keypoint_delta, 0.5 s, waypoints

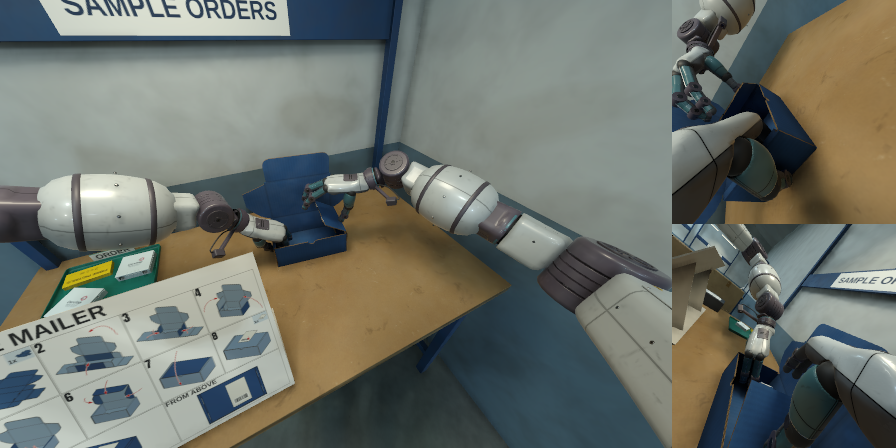R -39 430 580, -47 88 10, -88 -47 0, 106, tips 19 -9 152, 30 118 155, 6 118 154. L -205 543 525, -9 94 34, -97 0 -25, 3, tips 21 -49 152, 30 -73 152, 6 -72 153. Base. Head 3 40. Camera 568, 0 64 77, 100 0 0

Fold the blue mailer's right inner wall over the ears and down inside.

R539502514482493499509503499t507515503i499500499m500500500 L501507501504500499496500497t503473488i499513495m500508497 B500500500
